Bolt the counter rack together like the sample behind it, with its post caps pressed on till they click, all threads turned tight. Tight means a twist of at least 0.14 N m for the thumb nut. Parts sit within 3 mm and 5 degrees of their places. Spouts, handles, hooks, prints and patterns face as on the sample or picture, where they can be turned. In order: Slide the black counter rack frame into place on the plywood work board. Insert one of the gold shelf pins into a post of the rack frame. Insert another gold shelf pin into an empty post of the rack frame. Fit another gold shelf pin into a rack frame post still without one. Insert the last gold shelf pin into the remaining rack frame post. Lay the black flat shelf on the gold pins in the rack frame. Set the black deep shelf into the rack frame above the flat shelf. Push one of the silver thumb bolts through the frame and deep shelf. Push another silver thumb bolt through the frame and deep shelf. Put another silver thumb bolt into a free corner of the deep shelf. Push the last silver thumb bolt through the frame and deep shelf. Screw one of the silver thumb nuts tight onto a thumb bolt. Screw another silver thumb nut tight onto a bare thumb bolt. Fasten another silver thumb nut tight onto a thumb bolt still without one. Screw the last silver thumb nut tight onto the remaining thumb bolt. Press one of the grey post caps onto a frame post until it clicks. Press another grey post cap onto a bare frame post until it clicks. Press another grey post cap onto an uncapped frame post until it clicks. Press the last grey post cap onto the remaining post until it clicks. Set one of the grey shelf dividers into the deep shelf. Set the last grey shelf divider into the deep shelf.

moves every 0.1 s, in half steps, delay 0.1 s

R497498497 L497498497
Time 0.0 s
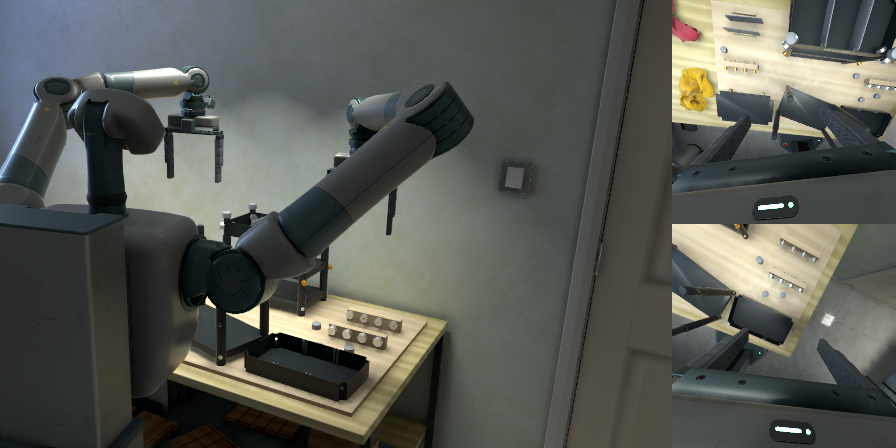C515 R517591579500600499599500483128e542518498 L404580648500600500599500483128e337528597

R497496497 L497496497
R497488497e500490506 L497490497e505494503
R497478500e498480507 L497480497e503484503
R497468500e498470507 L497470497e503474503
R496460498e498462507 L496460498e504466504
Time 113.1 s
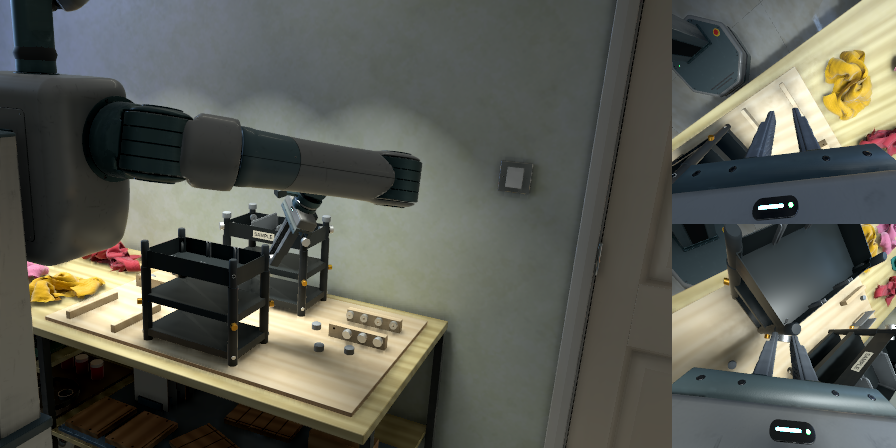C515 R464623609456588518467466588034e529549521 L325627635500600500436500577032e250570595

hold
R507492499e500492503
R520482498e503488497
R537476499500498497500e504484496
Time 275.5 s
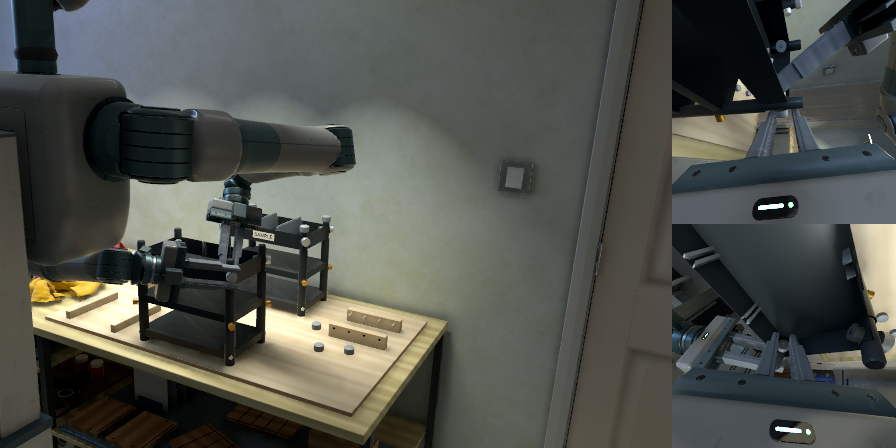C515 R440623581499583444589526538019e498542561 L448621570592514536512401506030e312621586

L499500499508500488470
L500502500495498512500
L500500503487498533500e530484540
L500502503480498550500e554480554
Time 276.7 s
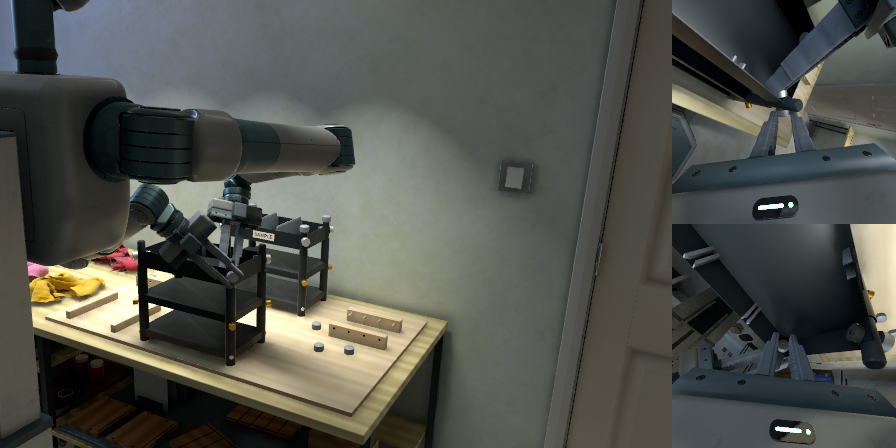C515 R440623581500583445588526539019e498542561 L447623570562575524569434529023e344612596

L489504494472504582500e629376551
L489502494476504572500e602378548
L490500495485502549500e566412532
L492498497492502526500e534450517
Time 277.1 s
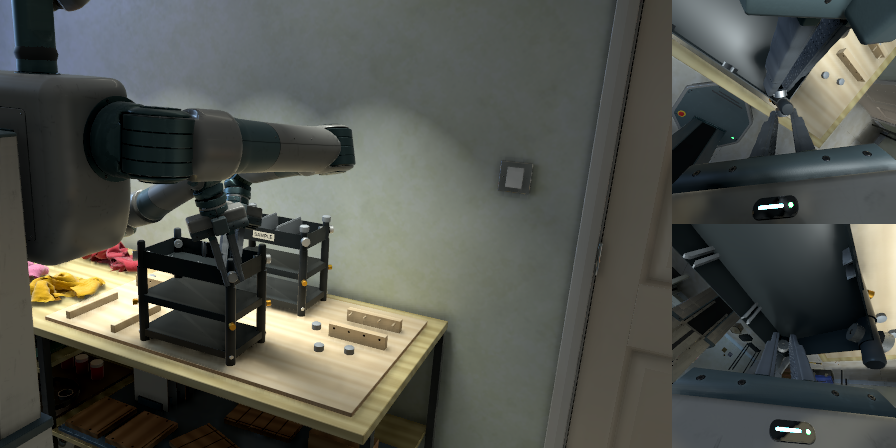C515 R440623581499583444588526539019e498542561 L446624570519598507591479536023e367593605

hold
hold
L495498497
hold
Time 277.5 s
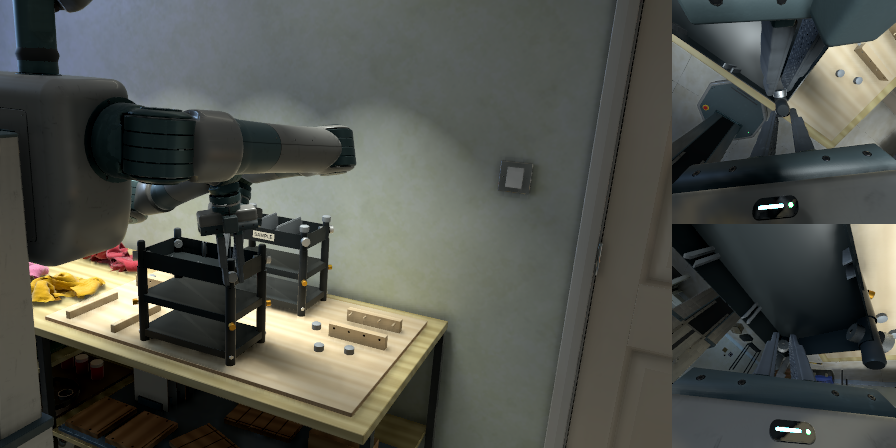C515 R440623581499583444588527538019e498542561 L446624569509600503593490537022e371587607

hold
L495498497498502513500e514476506
L495498497495502521500e523458511
hold
L496498498
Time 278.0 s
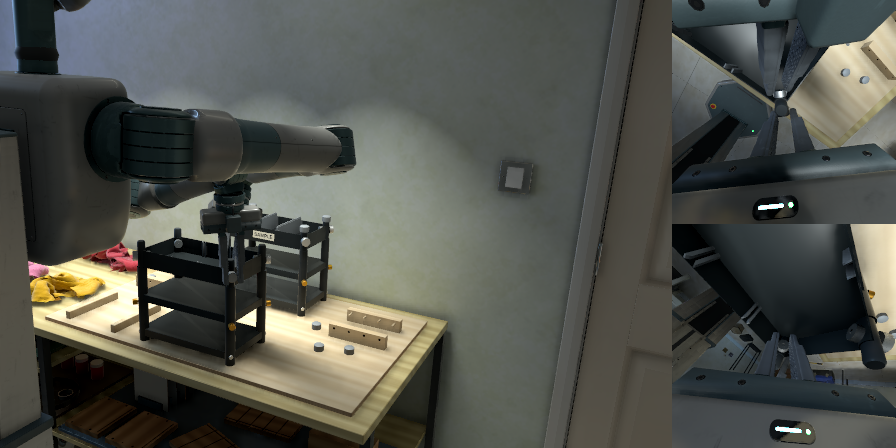C515 R440623581499583444589527538019e498542561 L445624569502600501593498536022e373584608

L496498498500500503500
hold
hold
R500500497508498479500
R503500497515498463500
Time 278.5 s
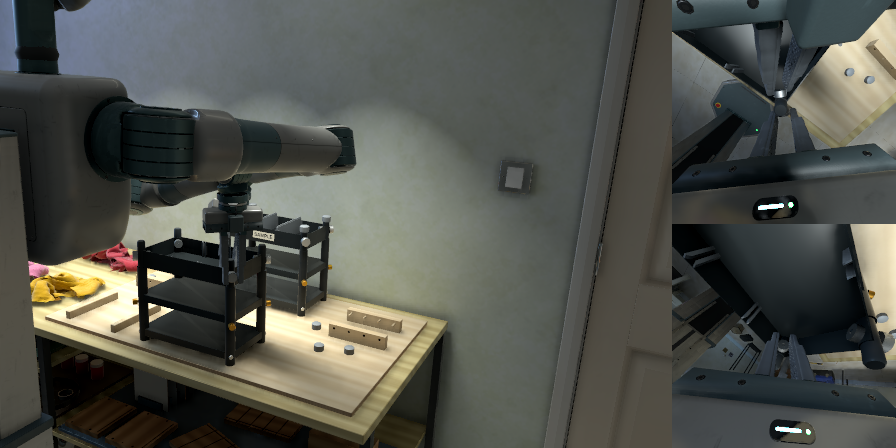C515 R440623581499583445589526538019e498542561 L445624569500600500593500536023e374582608

R503500497513498464500
R502500496508500476500
hold
hold
